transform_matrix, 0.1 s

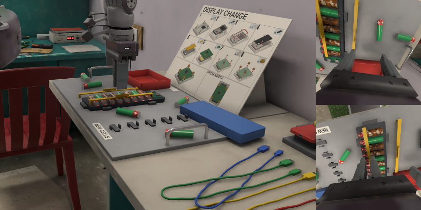R 403 7 73, -1 -1 -100, -7 100 -1, 16. L 434 167 87, -1 -1 -100, -7 100 -1, 74. Base. Camera 115 -939 363, 37 87 -33, 92 -38 4
right matrix: -0.997 -0.074 -0.009 0.403 -0.074 0.997 -0.009 0.007 0.009 -0.008 -1.000 0.073; gripper: 0.016
left matrix: -0.998 -0.067 -0.007 0.434 -0.067 0.998 -0.009 0.167 0.007 -0.009 -1.000 0.087; gripper: 0.074
base: 0.000 0.000 0.000

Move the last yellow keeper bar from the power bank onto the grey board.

right matrix: -0.997 -0.075 -0.006 0.402 -0.075 0.997 -0.002 0.010 0.006 -0.002 -1.000 0.073
left matrix: -0.998 -0.065 -0.011 0.434 -0.065 0.998 -0.002 0.166 0.011 -0.001 -1.000 0.088
